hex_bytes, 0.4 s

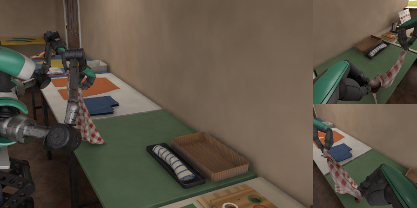R -338 404 1382, -40 87 29, 60 1 80, 0, tips 15 47 122, 25 48 125, 3 45 124, -13 47 122, -28 49 109. L -442 402 1589, 0 87 -49, -100 -1 -3, 0, tips 16 -42 125, 25 -51 126, 5 -46 125, -13 -47 122, -28 -49 109. Base. Camera 768, 1 33 94, 100 -3 0

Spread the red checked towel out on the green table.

A7F5BC5DA94B9CD615FEE7F77F38008008008008007F4804800800800800800800A76A425CB6D19BE9D1FFF800800800800800800800800800800800800800800800800800800
